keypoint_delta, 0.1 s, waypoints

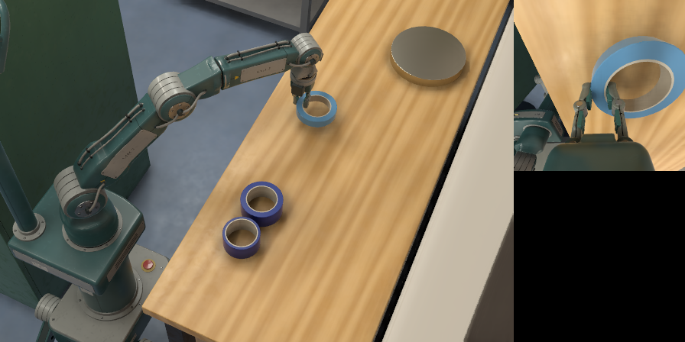R 133 1520 1295, 1 100 1, 91 0 -42, 17. Base. Camera 1570, 1 82 57, 100 -1 0

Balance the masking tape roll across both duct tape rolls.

R498491493512500493483500506 B500500500
